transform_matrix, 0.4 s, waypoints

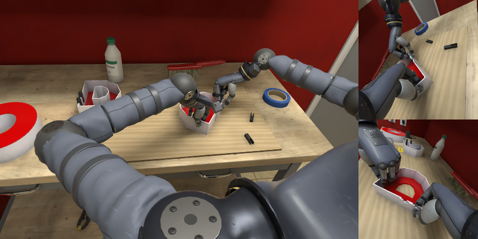R 594 -110 53, -24 21 -95, 67 75 0, 0, tips 15 31 123, 17 47 124, 6 43 69, -10 40 61, -21 40 56. L 512 5 54, 1 0 -100, -57 82 -1, 0, tips 16 -41 123, 21 -53 125, 4 -50 125, -12 -47 122, -27 -49 109. Base. Camera -5 281 587, 69 -27 -67, -31 -95 6
right matrix: -0.705 0.667 -0.241 0.594 0.632 0.745 0.213 -0.110 0.322 -0.002 -0.947 0.053; gripper: 0.000; thumb: 0.015 0.031 0.123; index: 0.017 0.047 0.124; middle: 0.006 0.043 0.069; ring: -0.010 0.040 0.061; little: -0.021 0.040 0.056
left matrix: -0.819 -0.573 0.005 0.512 -0.573 0.819 -0.004 0.005 -0.002 -0.006 -1.000 0.054; gripper: 0.000; thumb: 0.016 -0.041 0.123; index: 0.021 -0.053 0.125; middle: 0.004 -0.050 0.125; ring: -0.012 -0.047 0.122; little: -0.027 -0.049 0.109
base: 0.000 0.000 0.000

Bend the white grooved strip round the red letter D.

right matrix: -0.687 0.662 -0.301 0.588 0.605 0.750 0.269 -0.103 0.404 0.003 -0.915 0.053; thumb: 0.017 0.043 0.120; index: 0.020 0.034 0.119; middle: 0.006 0.043 0.064; ring: -0.010 0.041 0.058; little: -0.021 0.041 0.052
left matrix: -0.816 -0.578 0.001 0.511 -0.578 0.816 -0.002 0.005 0.000 -0.002 -1.000 0.052; thumb: 0.018 -0.084 0.094; index: 0.019 -0.024 0.108; middle: 0.006 -0.036 0.116; ring: -0.011 -0.041 0.118
